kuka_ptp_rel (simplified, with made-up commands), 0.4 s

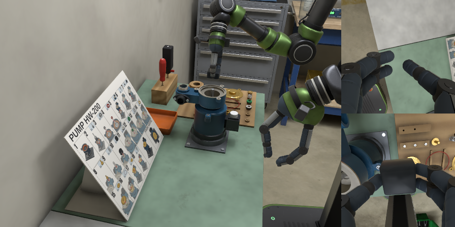R joints -2 10 113 41 -107 120, 504 -138 220, 1 -1 -100, -17 -98 1, 40, tips 0 -28 145, 12 29 147, -12 29 147. L joints 49 -6 138 43 -92 115, 399 457 293, 34 25 -91, 87 -45 20, 13, tips 0 15 145, 12 -14 147, -12 -15 147. Torso joints 723. Base. Camera 590 1042 740, 5 -85 -52, -100 -7 2

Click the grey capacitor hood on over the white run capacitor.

R: PTP_REL {A1 -12.89, A2 -4.02, A3 5.70, A4 -4.95, A5 5.23, A6 9.65}
R: GRIP(25.1)
L: GRIP(12.4)
